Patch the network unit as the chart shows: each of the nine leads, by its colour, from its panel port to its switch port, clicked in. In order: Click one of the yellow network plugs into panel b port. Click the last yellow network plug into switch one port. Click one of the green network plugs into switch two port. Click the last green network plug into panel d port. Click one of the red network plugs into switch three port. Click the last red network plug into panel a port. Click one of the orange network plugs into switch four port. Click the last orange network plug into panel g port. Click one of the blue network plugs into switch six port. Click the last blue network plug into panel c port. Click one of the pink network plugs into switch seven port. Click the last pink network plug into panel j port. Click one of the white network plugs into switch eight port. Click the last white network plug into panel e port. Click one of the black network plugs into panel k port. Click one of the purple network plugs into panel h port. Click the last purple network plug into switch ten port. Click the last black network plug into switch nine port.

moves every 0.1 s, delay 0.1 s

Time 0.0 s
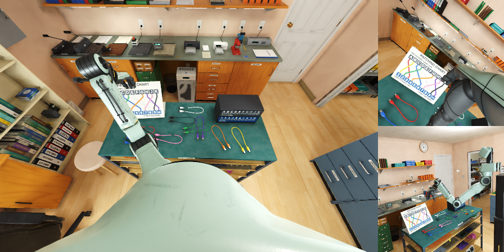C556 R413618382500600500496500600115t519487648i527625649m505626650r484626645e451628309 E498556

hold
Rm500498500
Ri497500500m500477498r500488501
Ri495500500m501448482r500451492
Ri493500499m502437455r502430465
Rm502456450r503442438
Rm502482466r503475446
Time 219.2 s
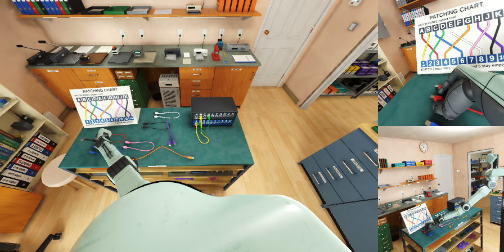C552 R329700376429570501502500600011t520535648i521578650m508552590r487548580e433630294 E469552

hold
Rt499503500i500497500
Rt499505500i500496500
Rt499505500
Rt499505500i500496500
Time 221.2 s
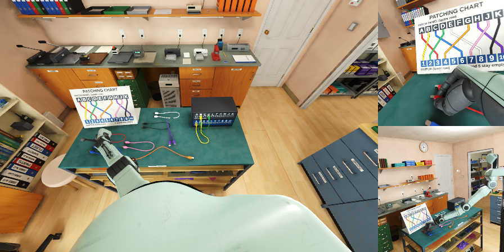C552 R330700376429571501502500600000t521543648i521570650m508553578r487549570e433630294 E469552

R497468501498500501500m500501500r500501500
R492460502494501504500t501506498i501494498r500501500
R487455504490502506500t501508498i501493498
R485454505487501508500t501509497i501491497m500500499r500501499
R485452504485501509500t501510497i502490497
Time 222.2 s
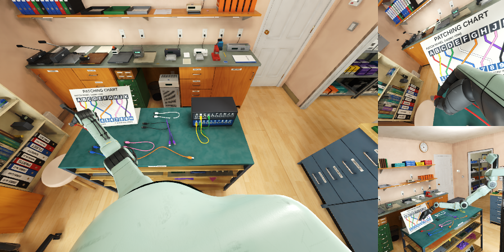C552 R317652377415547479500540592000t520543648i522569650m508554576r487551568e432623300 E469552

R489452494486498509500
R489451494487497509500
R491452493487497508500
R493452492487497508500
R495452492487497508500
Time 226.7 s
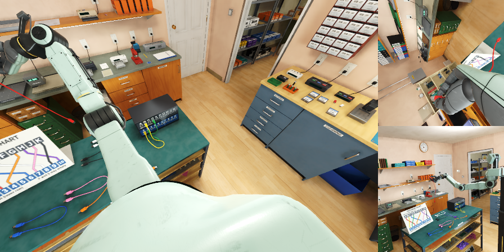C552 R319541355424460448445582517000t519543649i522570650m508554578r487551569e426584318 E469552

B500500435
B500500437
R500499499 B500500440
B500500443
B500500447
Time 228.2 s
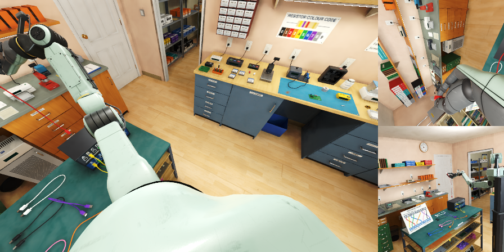C552 R318541355424460449445582517000t519543649i522570650m508554578r487551569e428585319 E469552

Rt501506498m500500501
hold
R500500501500499500500
Rr500500501
Rt501507498
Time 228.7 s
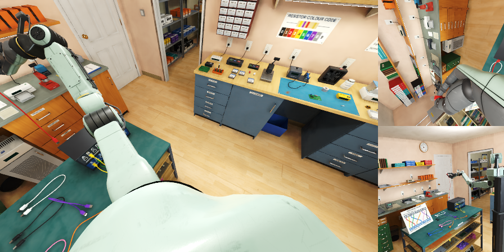C552 R318541355424460448445582517000t519543648i522570650m508554579r487550569e428584319 E469552

hold
hold
hold
hold
E504500
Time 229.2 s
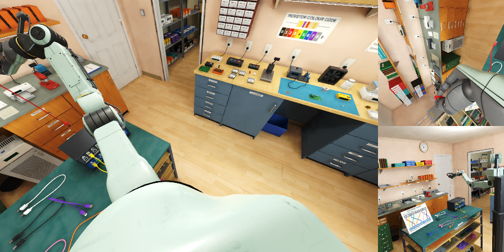C552 R318541355424460448445582517000t519543648i522570650m508554579r487551570e428584319 E469552

E523500
E553500
E586500
E615500
E633500
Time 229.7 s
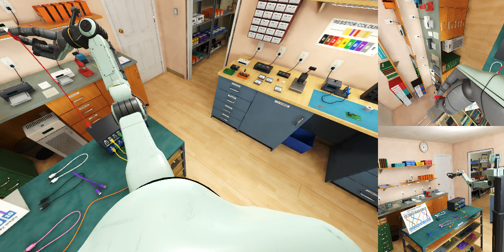C552 R354541396414460469451582530000t519543648i522570650m508554579r487551570e452584334 E483552

E639500
E632500
E612500
E581500
E546500
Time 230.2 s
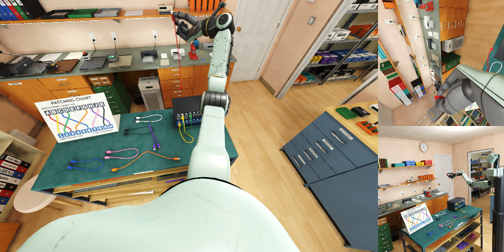C552 R494541451414460531482582554000t519543648i522570650m508554579r487551570e529584341 E524552

hold
hold
hold
hold
hold
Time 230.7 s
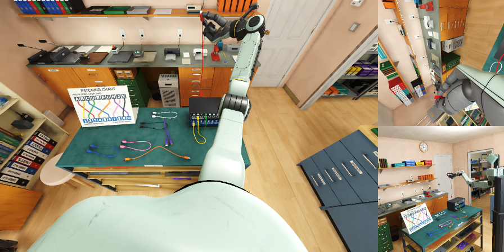C552 R518541450418460541488582556000t519543648i522570650m508554579r487551570e541584337 E530552

hold
hold
hold
hold
hold
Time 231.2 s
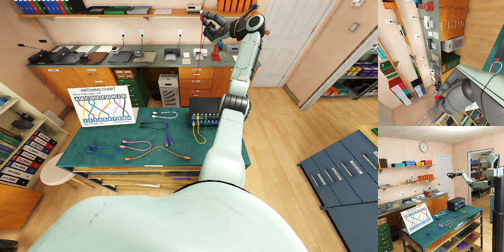C552 R518541450418460541488582556000t519543648i522570650m508554579r487551570e541584337 E530552

hold
hold
hold
hold
hold
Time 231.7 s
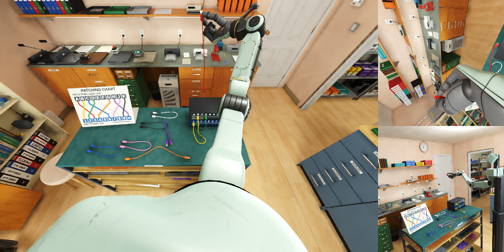C552 R518541450418460541488582556000t519543648i522570650m508554579r487551570e541584337 E530552

hold
hold
hold
hold
hold
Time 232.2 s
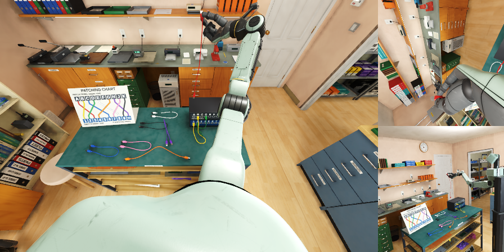C552 R518541450418460541488582556000t519543648i522570650m508554579r487551570e541584337 E530552

hold
hold
hold
R499507496
R498516492
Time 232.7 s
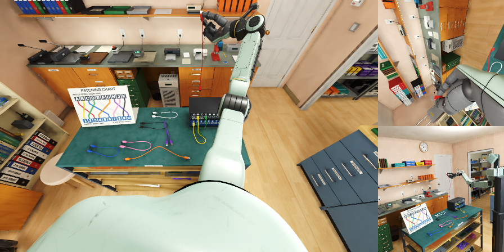C552 R518541450418460541488582556000t519543648i522570650m508554579r487551570e541584337 E530552

R498525489
R498530486
R498537481
R499541476
R500541470t501508498i501491498m500500499r500500499
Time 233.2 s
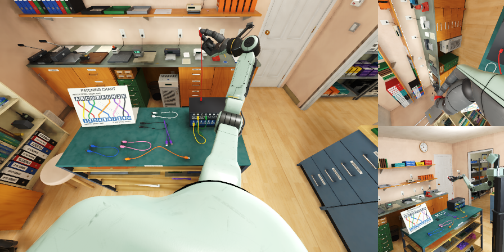C552 R517558442418460542488582556000t519543648i522570650m508554579r487551570e539602332 E530552

R500539465t501509497i501490497m500500498r500501498
R500536462t502511497i502489496
R500535461t502512497i502488496m500500498r500501498
R500535461500498500500t502513496i502487496
R501534461
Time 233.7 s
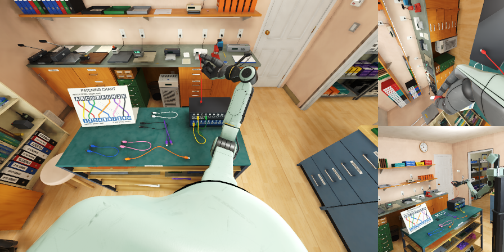C552 R517579422418460542488582556000t519544649i522569650m508554576r487552568e538628317 E530552

R501534461499497500500
R501534461498496500500
R501534460497496499500
R502533461497496499500
R506534463497496499500
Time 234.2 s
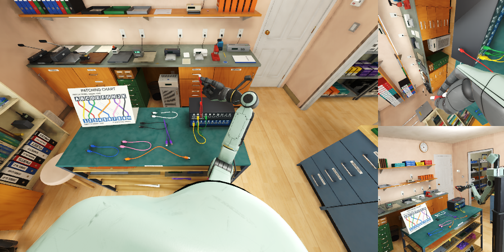C552 R518598400417462540487585552000t519544648i522570651m508554576r487552567e535645299 E530552

R510536464496496499500
R513537465494496498500
R514537467494496498500
R515539471494497498500
R516541476494498498500
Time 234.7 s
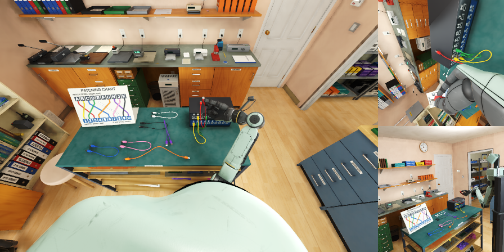C552 R524618381414468539486589543000t519544648i522570651m508554576r487552567e533655283 E530552

R518544486494501498500
R519547496493503498500
R519548499493503498500
R519547500493504497500
R518547500492505497500
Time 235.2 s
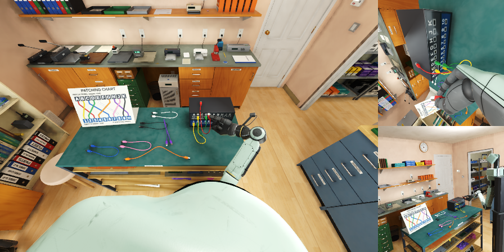C552 R534644376414476545490594532000t519544648i522570651m508554576r487552567e532659275 E530552

R515547500490506498500
R509543501487507499500
R504537503485508499500
R501534504484508499500
R501534504483508499500
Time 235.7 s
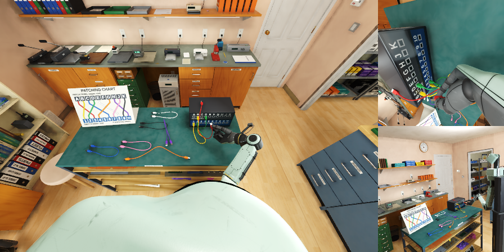C552 R540668377420490559495599511000t519544648i522570651m508554576r487552567e530660272 E530552

R501535506483509500500
R499534510485508500500
R492529522490505499500
R485522532495503499500
R477514526
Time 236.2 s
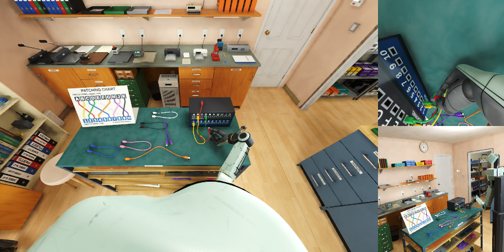C552 R538686386428506569495599487000t519544648i522570651m508554576r487552567e529659275 E530552

R471506512
R474501503
R481499499t502511497i502488496
R490499499t501510497i501490496
Rt501506499i500493498
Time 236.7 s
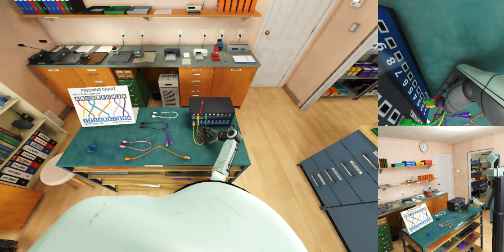C552 R526689391429507570495599486000t519544648i522570650m508554576r487552567e524660277 E530552

Rm500500501r500499501
R500500500m500500502r500499502
Rt501507498
hold
hold
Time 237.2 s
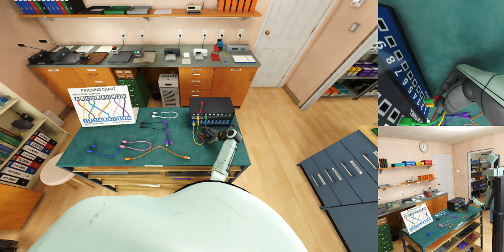C552 R526689391429507570495599486000t519543649i521570651m508554578r487551569e524660277 E530552

hold
hold
hold
hold
hold
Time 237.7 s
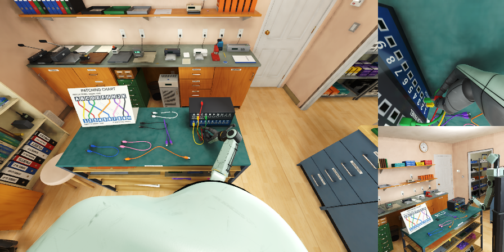C552 R526689391429507570495599486000t519543649i521570651m508554578r487551569e524660277 E530552

hold
hold
R500500504498500501500
R500500509496500501500t502510497i502490497
R501501513495499501500i502489497m500500499r500500499
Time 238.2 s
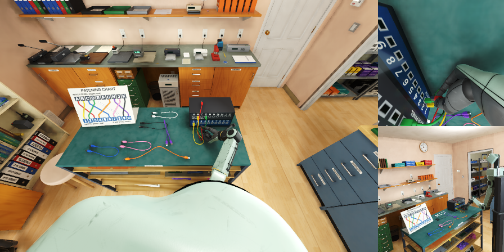C552 R526689392429507570494599484000t519543649i521570651m508554578r487551569e524659278 E530552

R501502514494499502500t501511497r500501499
R501502513496500501500
R500503510m500500499r500501499
R500503507
R500500505
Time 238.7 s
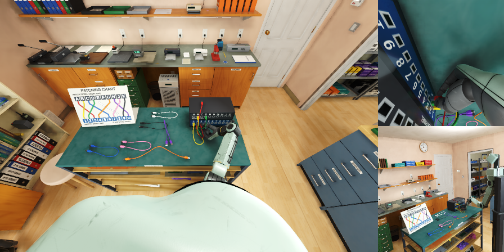C552 R526691398428510569493597478000t519544649i522570651m508554576r487552568e527655286 E530552

R500500504
R500500503
R499501503501500500500
R499501503503501500500
R498500504t502512496i502487495
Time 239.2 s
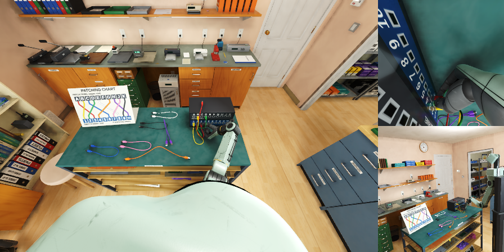C552 R526691400428510569493597479000t519544649i522570651m508554576r487552568e528654288 E530552

R498500504501500500500t503514495i502485494
R499500504t503516495i503483494
Rt503518494i503481493
R499499503t504520493i504479492
Rt503521493
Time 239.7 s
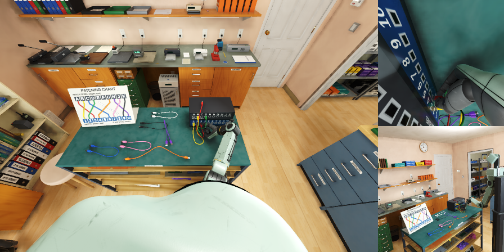C552 R526691401428509569493598480000t518544649i521569650m508554576r487552568e528654288 E530552

hold
R499500502i502478492
R499501504
hold
R498500504
